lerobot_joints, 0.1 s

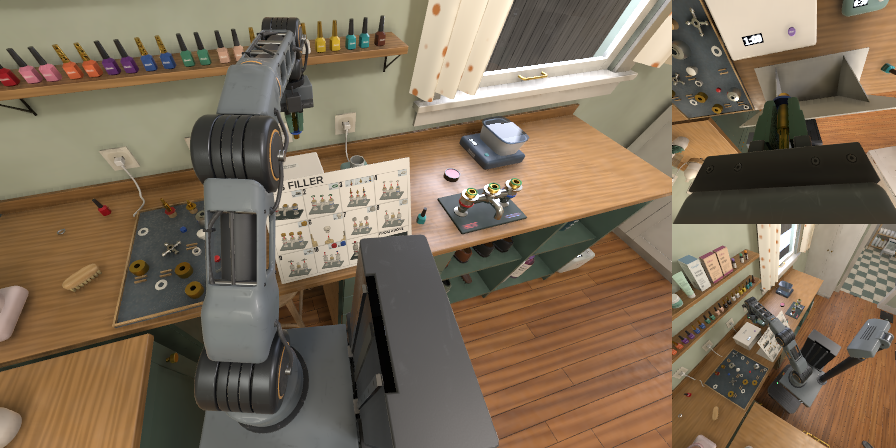R joints 98 35 57 0 88 -19, -14 -542 355, -1 0 -100, -98 -20 0, 14. Torso joints 579. Base. Head -95 52. Camera -65 91 740, -5 -61 -79, -100 9 0
{"j1.pos": 97.8, "j2.pos": 35.2, "j3.pos": 56.5, "j4.pos": -0.3, "j5.pos": 88.3, "j6.pos": -19.2, "grip.pos": 15, "t1.pos": 578.6, "forward.pos": 0.0, "left.pos": 0.0, "turn_left.pos": 0.0, "pan.pos": -94.9, "tilt.pos": 51.9}

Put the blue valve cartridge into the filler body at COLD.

{"j1.pos": 98.0, "j2.pos": 35.3, "j3.pos": 56.4, "j4.pos": -0.1, "j5.pos": 88.3, "j6.pos": -19.4, "grip.pos": 0, "t1.pos": 578.6, "forward.pos": -42.2, "left.pos": 0.0, "turn_left.pos": 0.1, "pan.pos": -94.8, "tilt.pos": 52.0}
